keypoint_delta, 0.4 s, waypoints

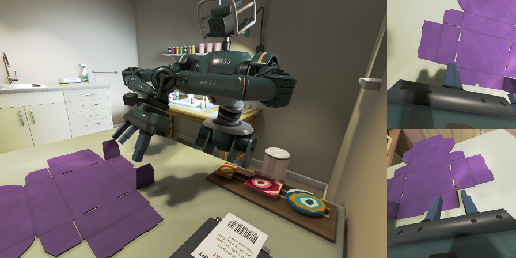R -267 263 629, -55 62 -56, -71 1 70, 44. L -136 226 423, -30 91 -30, -70 0 71, 0. Base. Camera 342, 1 32 95, 100 -4 0

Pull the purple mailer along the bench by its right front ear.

R473526487470500530532499468 L506502482493496495500496489
